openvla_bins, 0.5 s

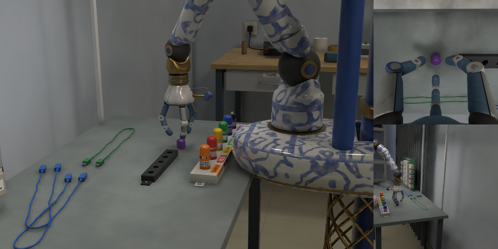R -20 22 1493, 2 96 29, -72 22 -66, 47, tips 0 -32 147, 27 16 146, -27 16 147. Base. Camera 489, -2 -96 -28

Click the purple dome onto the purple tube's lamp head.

129 147 133 128 128 128 41 128 138 128 120 123 128 138 123 128 128 128 128
